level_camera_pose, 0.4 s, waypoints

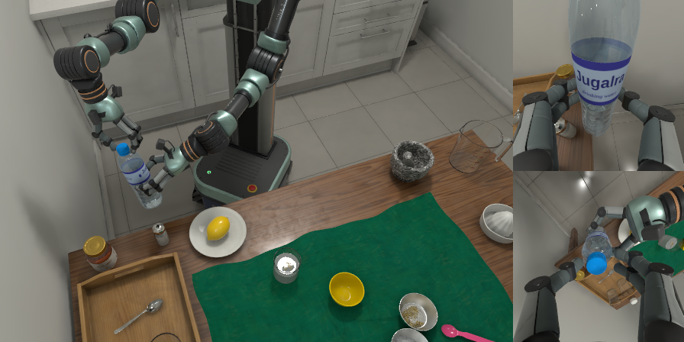R -337 754 656, 19 97 -16, 96 -22 -17, 44, tips 0 -31 145, 12 31 146, -12 30 146. L -313 879 636, -85 43 -30, -24 18 95, 48, tips 0 33 145, 12 -32 146, -12 -32 146. Camera 1800, 0 79 61, 100 -1 0
R416689414519597484596478483044t500500500i500500500m500500500 L422720409415543470476518595048t500500500i500500500m500500500

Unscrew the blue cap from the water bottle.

R416688413519597484551476417045 L422719409415543470476519595033t500468488i500525493m500524493
